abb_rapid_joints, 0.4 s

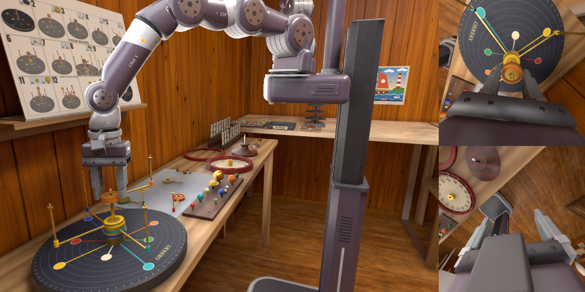R joints 66 14 33 118 0 15 -38, 177 -446 297, 0 0 -100, -47 -88 0, 94. L joints 47 76 0 67 0 37 -114, 409 562 160, 0 1 -100, 93 38 1, 44. Torso joints 933. Base. Camera -37 1040 426, 33 -91 -24, -94 -34 0
T_ROB_R: MoveAbsJ [65.7,13.8,33.2,117.7,0.0,15.3,-37.5], vmax, fine, tool0;
T_ROB_R: g_MoveTo 94.0;
T_ROB_L: MoveAbsJ [46.8,76.1,0.0,66.5,-0.4,36.8,-114.3], vmax, fine, tool0;
T_ROB_L: g_MoveTo 44.2;
Set_torso [932.7];
Set_base [0.0,0.0,0.0];

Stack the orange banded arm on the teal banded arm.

T_ROB_R: MoveAbsJ [65.8,13.8,33.2,117.7,0.1,15.3,-37.7], vmax, fine, tool0;
T_ROB_L: MoveAbsJ [46.9,84.2,0.1,59.5,-0.4,35.8,-114.4], vmax, fine, tool0;
T_ROB_L: g_MoveTo 34.0;
Set_base [-0.1,0.0,0.0];
